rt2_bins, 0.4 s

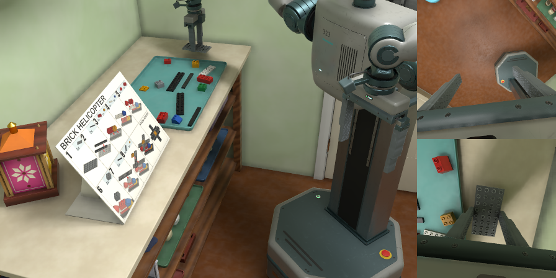R 164 -858 852, 0 0 -100, -82 -57 0, 63. L 380 356 1106, 0 0 -100, 0 -100 0, 128. Base. Camera 1078 884 1757, -38 -71 -60, -86 51 -5

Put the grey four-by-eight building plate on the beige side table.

0 120 126 105 127 129 141 150 128 128 128 128 128 128 0 128 128 128
